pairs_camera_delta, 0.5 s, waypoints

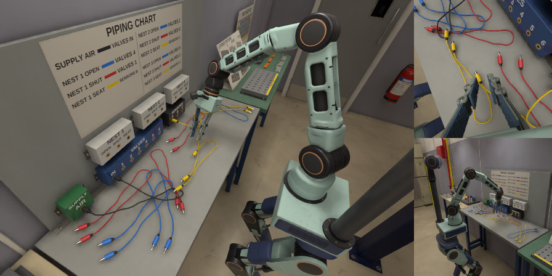R -48 -17 900, -34 87 36, -77 -47 42, 24. Base. Camera 696, 8 -74 -67

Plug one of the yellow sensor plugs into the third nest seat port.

position x=+6 y=+30 z=+3 rotation rx=+0.2 ry=-6.1 rz=-5.4 | base forward=+0 left=+0 turn_left=+0.0
